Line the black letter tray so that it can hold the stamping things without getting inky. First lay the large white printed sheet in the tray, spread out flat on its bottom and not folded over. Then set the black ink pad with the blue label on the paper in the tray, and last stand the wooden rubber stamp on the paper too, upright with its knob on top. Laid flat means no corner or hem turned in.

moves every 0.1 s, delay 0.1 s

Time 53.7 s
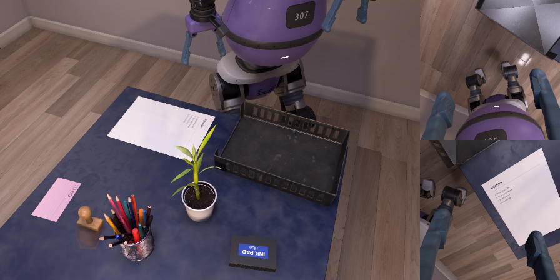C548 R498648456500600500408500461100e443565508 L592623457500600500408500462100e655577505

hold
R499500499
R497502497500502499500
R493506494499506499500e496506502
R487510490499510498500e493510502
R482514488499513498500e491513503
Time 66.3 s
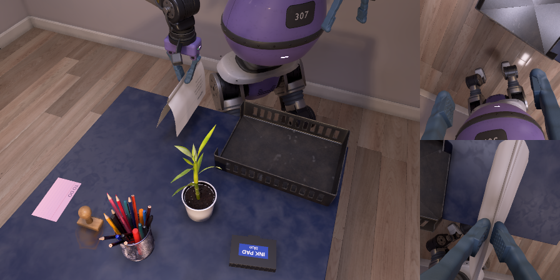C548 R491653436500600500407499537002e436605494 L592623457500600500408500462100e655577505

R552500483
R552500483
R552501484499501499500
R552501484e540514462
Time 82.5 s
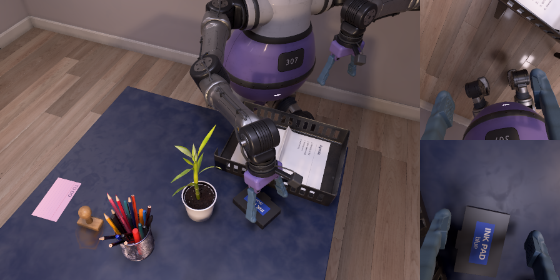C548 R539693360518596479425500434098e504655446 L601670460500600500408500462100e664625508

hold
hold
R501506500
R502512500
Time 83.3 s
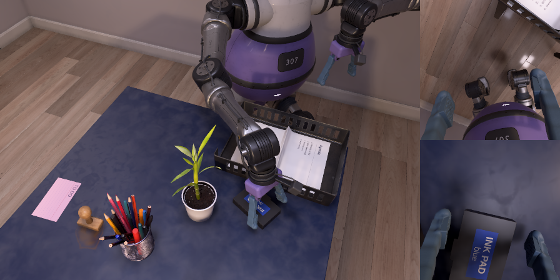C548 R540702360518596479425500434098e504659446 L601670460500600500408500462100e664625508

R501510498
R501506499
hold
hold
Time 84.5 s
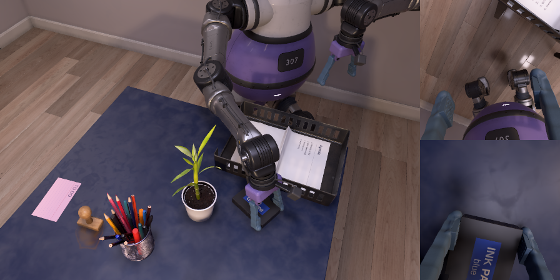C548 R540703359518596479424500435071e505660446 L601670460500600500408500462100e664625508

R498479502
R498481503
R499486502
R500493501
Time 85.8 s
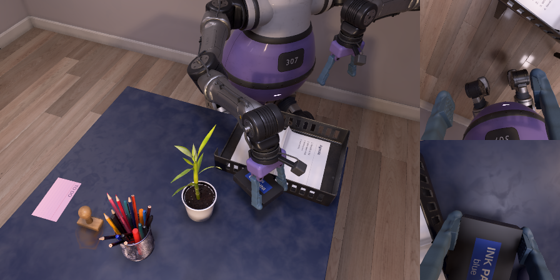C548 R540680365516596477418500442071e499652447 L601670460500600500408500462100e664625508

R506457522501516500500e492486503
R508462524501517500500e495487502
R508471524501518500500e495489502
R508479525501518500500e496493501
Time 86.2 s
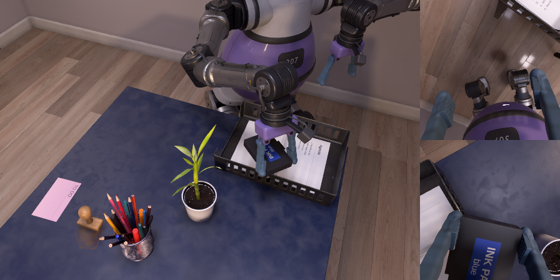C548 R543663375509596473406499465071e496646448 L601670460500600500408500462100e664625508

R508488525501518500500e498500500
R508495524501519500500e498501500
R508500524501519500500e494499502
R508504524500518500500e492494502
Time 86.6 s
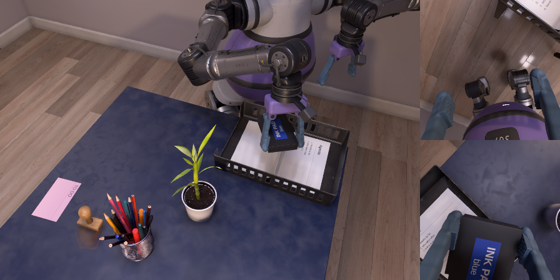C548 R547660386501596472400499493071e493646448 L601670460500600500408500462100e664625508

R508513525501518500500e488495504
R508522525501518499500e489498503
R508531524501518499500e491501502
R507538523501517500500e491505502
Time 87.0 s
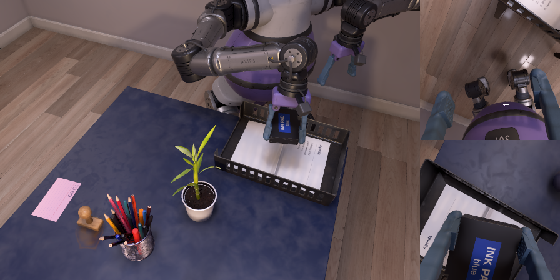C548 R550670396494596472402500521072e489645449 L601670460500600500408500462100e664625508

R506541519501514500500e495512500
R505542515501511500500e496517500
R503540510501507500500e497518500
R501536505500504500500e495516501
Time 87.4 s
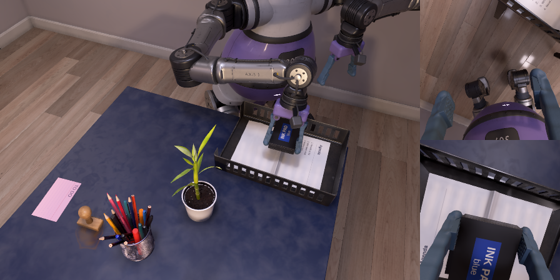C548 R552688403489596474407499537072e487652449 L601670460500600500408500462100e664625508

R500529502500502499500e496511501
R501524501
R500518500
R500514500
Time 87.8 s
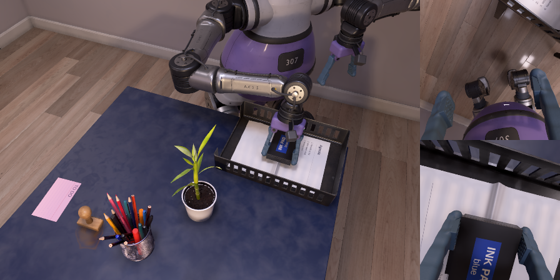C548 R553699404489596474408500539072e486656450 L601670460500600500408500462100e664625508

R500511500
R500509500
R500506500
R500504500500500500520
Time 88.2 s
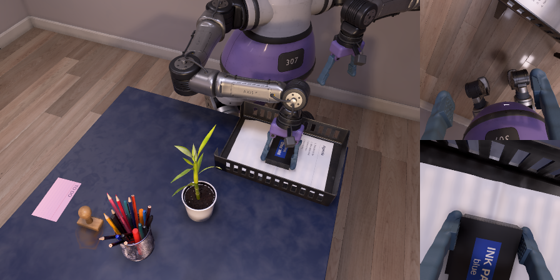C548 R553703404489596474408500539072e485658450 L601670460500600500408500462100e664625508

hold
hold
hold
hold
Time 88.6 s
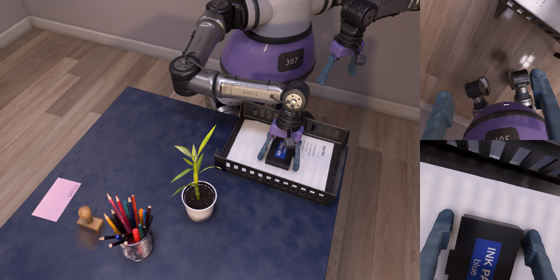C548 R553704404489596474408500539092e485658450 L601670460500600500408500462100e664625508

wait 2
R500495500
R500489500
R500480500
R498472500
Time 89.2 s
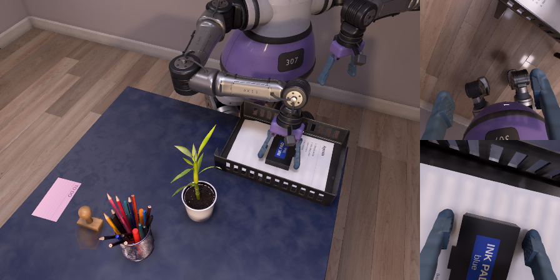C548 R553699404489596474408500539092e486657450 L601670460500600500408500462100e664625508

R492468499499500501500
R485468499498500501470
R475475498497500501500e481487507
R464482497496500502500
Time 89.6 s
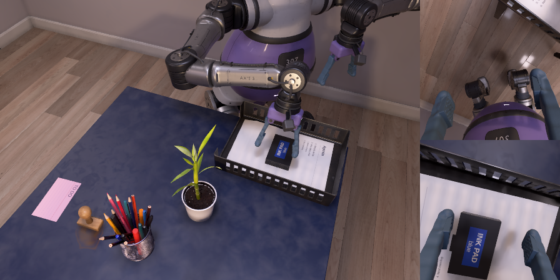C548 R546686403488595471408500539075e481651451 L601670460500600500408500462100e664625508

R455490496495500502500
R450496495494500503500
R447498494494500503500
R447498493494500503500
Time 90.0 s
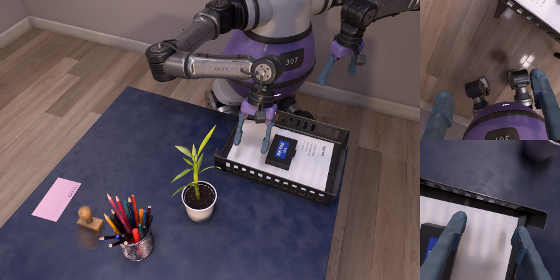C548 R524683401485592463408500539062e465651460 L601670460500600500408500462100e664625508

R448498491494500503500
R448498489494500503500
R448498487493500503500
R449498485493500503500
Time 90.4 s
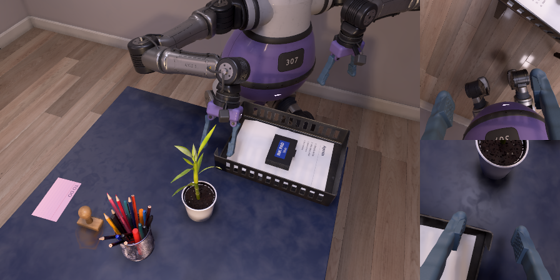C548 R501682397481587454408500538062e451653472 L601670460500600500408500462100e664625508

R449498484494500503500
R449498484493500503500
R449498484493500503500
R449498483493500503500
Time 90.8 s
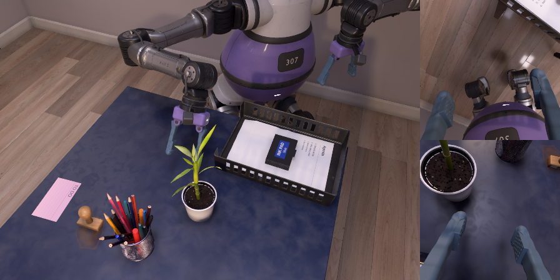C548 R478681390478581446408500538062e443653482 L601670460500600500408500462100e664625508

R450497481493500502500
R452497480493500502500
R452497477493500503500
R453498475493500503500
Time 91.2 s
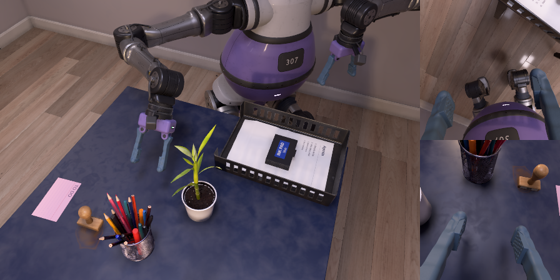C548 R456680381475574438407500538062e439653488 L601670460500600500408500462100e664625508

R454498474493500503500
R456499474494500503500
R461502474494500502500
R466506475495500502500e506499490
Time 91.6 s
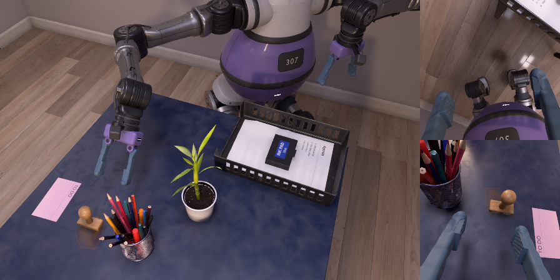C548 R436680370472567432407500538062e440654486 L601670460500600500408500462100e664625508

R474509479496500502500e507498489 Le501498500
R483511483497500501500
R491511488
R497510492
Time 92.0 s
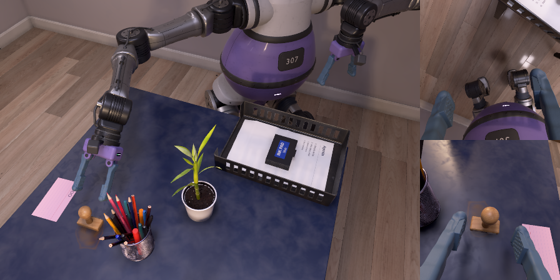C548 R427684362471564429407500538062e443654482 L601670460500600500408500462100e665624508

R499505496
hold
hold
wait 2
R499504496
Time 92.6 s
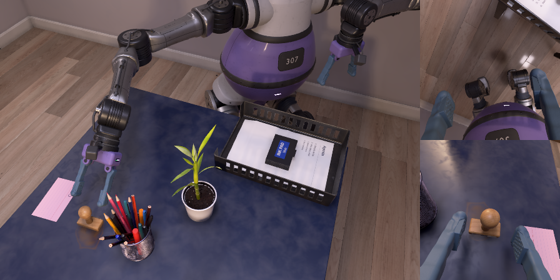C548 R427686361471564429407500538062e444654481 L601670460500600500408500462100e665624508

R497508492
R495512487
R494514485
R494513486
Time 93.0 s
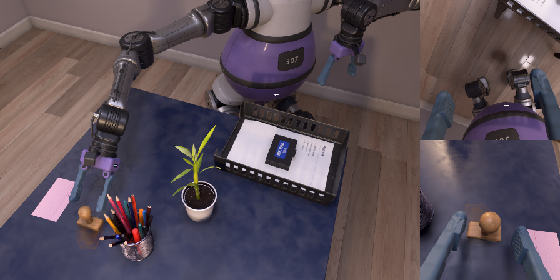C548 R425689357471564429407500538062e448656475 L601670460500600500408500462100e665624508

R495510489
R497506493
R499503495
hold
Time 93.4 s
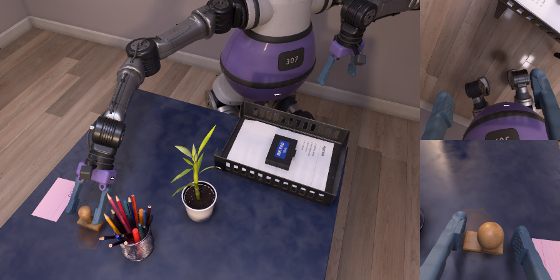C548 R423693353471564429407500538062e452657471 L601670460500600500408500462100e665624508

R500501500
R500500500500500500460
R500500500500500500460
R500500500500500500460
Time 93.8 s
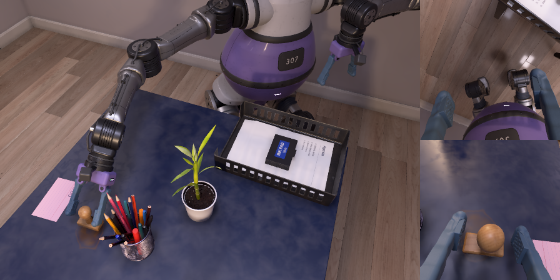C548 R423694352471564429407500538062e452657471 L601670460500600500408500462100e665624508

R499500500500500500460
R500500500500500500478
hold
R500499501
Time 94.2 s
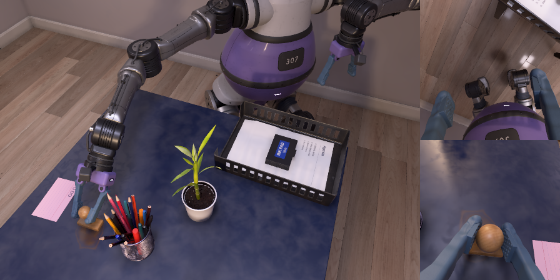C548 R423694352471564429407500538023e452658471 L601670460500600500408500462100e665624508

R501495502500500500491
R503490504
R508484510
R512480516
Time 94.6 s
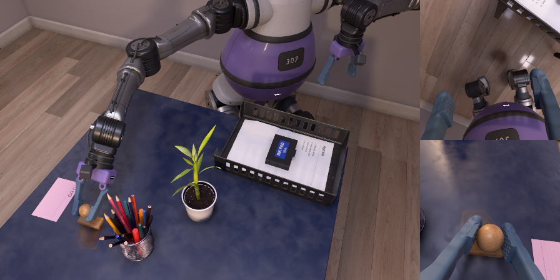C548 R425691354471564429407500538023e449656474 L601670460500600500408500462100e665624508

R512482516
R510487513
R506493507
hold
